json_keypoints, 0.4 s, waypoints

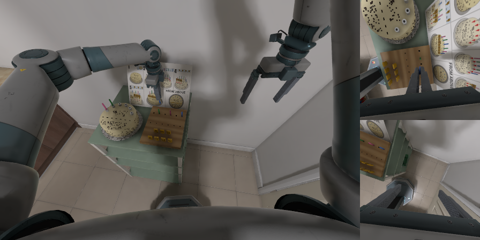R 491 -348 332, -1 0 -100, 0 -100 0, 128. L 682 84 182, 1 0 -100, 98 -22 1, 6. Base. Camera 130 -4 713, 59 -3 -81, -6 -100 0
{"right": {"points": [491.9, -348.1, 452.4, 491.4, -273.8, 332.6, 491.0, -421.8, 332.2]}, "left": {"points": [681.8, 84.7, 302.3, 695.4, 81.5, 182.4, 669.6, 87.3, 182.2]}, "base": [0.0, 0.0, 0.000]}

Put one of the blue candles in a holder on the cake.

{"right": {"points": [491.7, -347.3, 452.7, 491.3, -273.2, 332.8, 490.9, -421.2, 332.7]}, "left": {"points": [708.7, 246.3, 314.9, 718.7, 244.4, 194.9, 698.7, 248.9, 194.9]}}
